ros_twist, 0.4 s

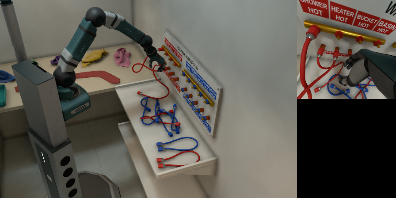R 636 -97 1048, 5 42 -90, 62 -72 -30, 36, tips 15 21 124, 21 72 126, 4 72 125. Base. Camera -600 -1247 2046, 58 56 -59, 70 -72 0

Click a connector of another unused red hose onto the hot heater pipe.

twist: {linear: {x: -0.117, y: -0.243, z: -0.114}, angular: {x: -0.82, y: 0.03, z: 1.10}}
gripper: {position: 0.036}
thumb: {thumb_x: 0.000, thumb_y: 0.000, thumb_z: 0.000}
index: {index_x: 0.000, index_y: 0.000, index_z: 0.000}
middle: {middle_x: 0.000, middle_y: 0.000, middle_z: 0.000}
cmd_vel: {linear: {x: 0.000, y: 0.000}, angular: {z: 0.000}}
